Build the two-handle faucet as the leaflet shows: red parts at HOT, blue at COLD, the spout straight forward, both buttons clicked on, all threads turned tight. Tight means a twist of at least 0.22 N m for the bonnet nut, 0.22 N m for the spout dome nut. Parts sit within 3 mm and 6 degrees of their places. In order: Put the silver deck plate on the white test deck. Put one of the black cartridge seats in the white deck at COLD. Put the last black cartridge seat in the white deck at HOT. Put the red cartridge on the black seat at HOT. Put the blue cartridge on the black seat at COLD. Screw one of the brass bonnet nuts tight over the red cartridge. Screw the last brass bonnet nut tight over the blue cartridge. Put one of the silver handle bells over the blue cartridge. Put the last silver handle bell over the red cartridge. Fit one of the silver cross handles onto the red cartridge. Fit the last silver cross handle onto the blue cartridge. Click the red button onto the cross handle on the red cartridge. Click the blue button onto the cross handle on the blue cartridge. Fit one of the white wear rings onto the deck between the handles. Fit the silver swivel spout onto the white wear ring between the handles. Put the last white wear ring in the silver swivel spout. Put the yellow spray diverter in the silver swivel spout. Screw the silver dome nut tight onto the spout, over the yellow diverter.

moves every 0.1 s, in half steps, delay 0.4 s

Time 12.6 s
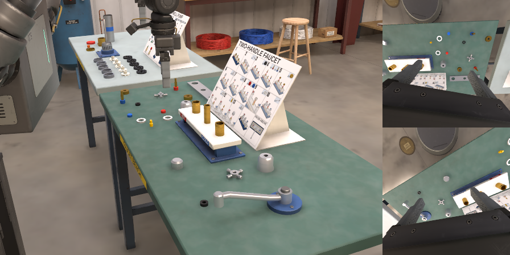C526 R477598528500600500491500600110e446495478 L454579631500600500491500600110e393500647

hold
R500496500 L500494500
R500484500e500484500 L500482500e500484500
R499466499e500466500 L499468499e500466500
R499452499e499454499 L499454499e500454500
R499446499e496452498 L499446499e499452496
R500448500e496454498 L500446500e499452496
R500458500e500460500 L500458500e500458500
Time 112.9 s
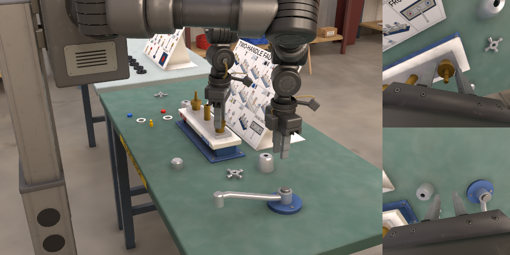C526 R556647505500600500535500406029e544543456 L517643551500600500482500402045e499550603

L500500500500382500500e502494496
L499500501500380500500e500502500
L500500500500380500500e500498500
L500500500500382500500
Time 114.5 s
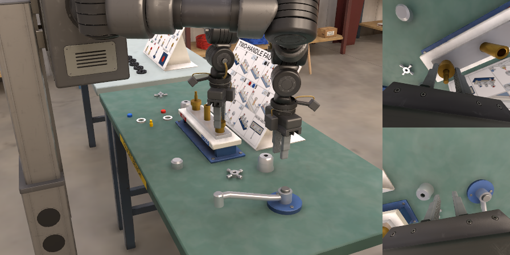C526 R555647505500600500535500406029e544543456 L517644551500600500535500594037e499551604

hold
L500500500500546500500
L500502500500594500500
L500502500500614500500
L500502500500614500500e503466489
L500502500500614500500
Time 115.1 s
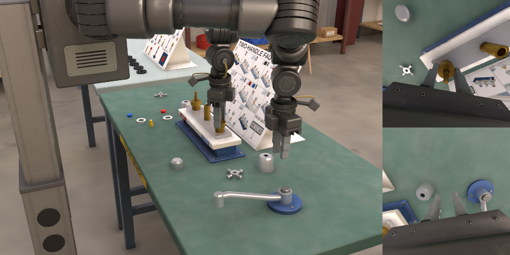C526 R556647505500600500535500406029e544543456 L517644551500600500535500593037e499551604

L500502500500616500500
L500502500500616500500
L500502500500614500500e502468482
L500502500500614500500e501480486
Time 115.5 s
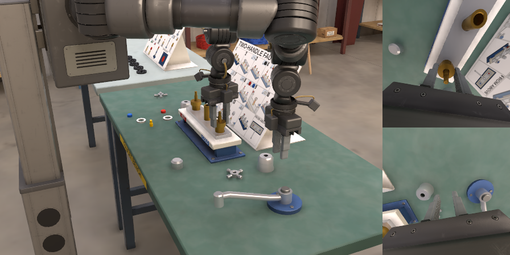C526 R555647505500600500535500406029e544543456 L517644551500600500590500544037e500546602

L500502500501616499500e500492492
L500502500501614499500e500502497
L500502500500614500500e500504500
L500502500501614501500e501502499
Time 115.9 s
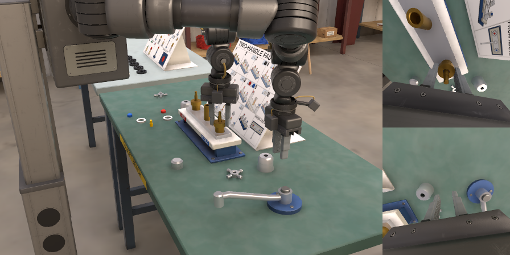C526 R555647505500600500535500406029e544543456 L517644551500600500592500462037e500539599

Re500504497 L500502500500614500500e500504500
L500500500500616500500e500500500
Re501494504 L500500500500614500500e500502500
L500500500500614500500e500502500
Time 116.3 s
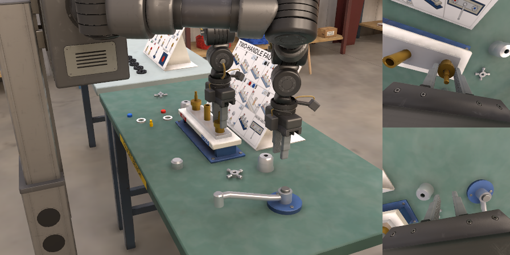C526 R556647505500600500535500406029e544543456 L517644551500600500541500409037e500538598

L500500500500614500500e500500500
Re500500497 L500500500500614500500e500502500
Re501498501 L500500500500614500500e500498497
L500500500500614500500e500502500
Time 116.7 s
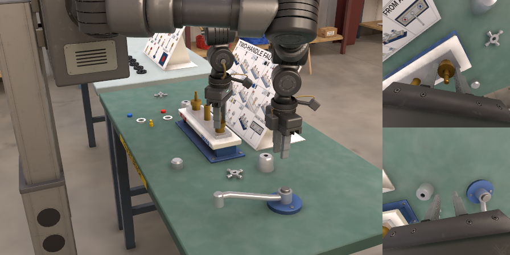C526 R556647505500600500535500406029e544542456 L517644551500600500450500414037e500538598

Re501502501 L500500500500616500500e500500497
L500500500500614500500e500500500
L500500500500610500500
L500500500500570500500
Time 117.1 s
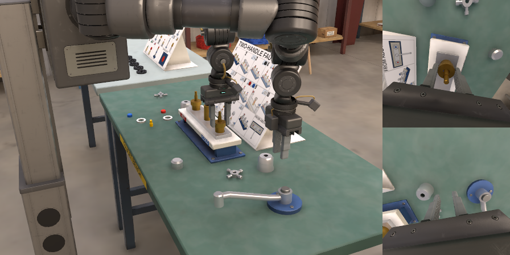C526 R556647505500600500535500406029e544543456 L517644551500600500402500480037e500538598

hold
hold
hold
L500500500500502500510
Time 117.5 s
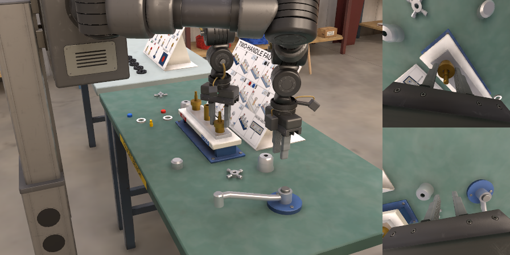C526 R556647505500600500535500406029e544543456 L517644551500600500419500558038e501537598

L500500500500502500508
hold
hold
hold
hold
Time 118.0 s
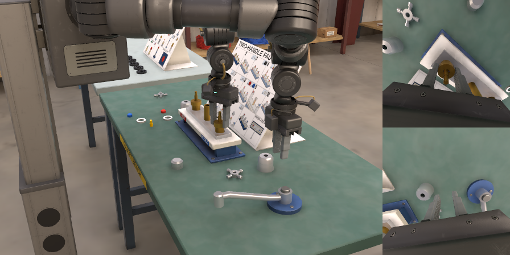C526 R556647505500600500535500406029e544543456 L517644551500600500426500567037e501537597

L500488500
L500466500
R497500511500500500540 L499448501
R487502531500500500540 L497436500
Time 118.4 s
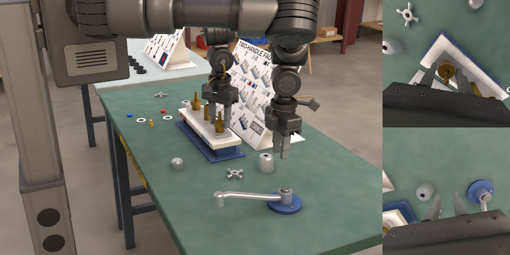C526 R556647505500600500535500406029e544543456 L517644551500600500426500568045e501536597

R479506554500500500540 L497430511500488500527
R471510575500500500531 L490428531500470500500
R474516570 L480444561500446500500
R484526547 L470464595500418500500
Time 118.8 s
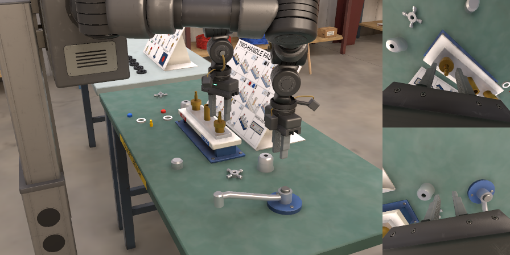C526 R555647506500600500535500406034e544543456 L517636551500600500426500568045e500532598

R493524522 L462484616499402501500
L460498620499398501500
R497502500 L460508620501398501500
L459510621501398501500e444510610
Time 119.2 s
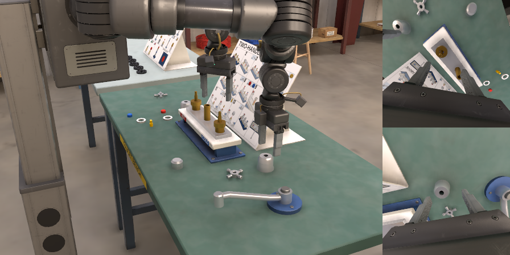C526 R550650520500600500535500406072e545546468 L514623560501600501410500543072e498521607

L459512621500398500500e434508609
L460514623500396500500
L460522623500394500500
L460530620500396500500
